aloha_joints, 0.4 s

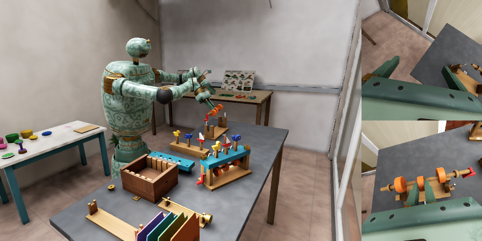R joints 91 0 -81 82 72 -121 -51, 628 25 170, 69 -18 -70, -24 -97 1, 15. L joints 74 65 -52 124 78 -101 -87, 572 327 220, 70 11 -71, 17 -98 2, 110. Torso joints 233. Base. Camera 880 -1224 503, -34 89 -31, 94 34 -4
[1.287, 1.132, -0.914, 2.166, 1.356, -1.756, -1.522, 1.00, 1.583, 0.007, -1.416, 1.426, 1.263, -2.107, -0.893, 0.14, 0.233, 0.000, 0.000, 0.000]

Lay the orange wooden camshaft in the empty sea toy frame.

[1.287, 1.132, -0.914, 2.167, 1.355, -1.756, -1.522, 1.00, 1.497, -0.017, -1.492, 1.354, 1.114, -1.959, -0.920, 0.00, 0.233, 0.000, 0.000, 0.000]
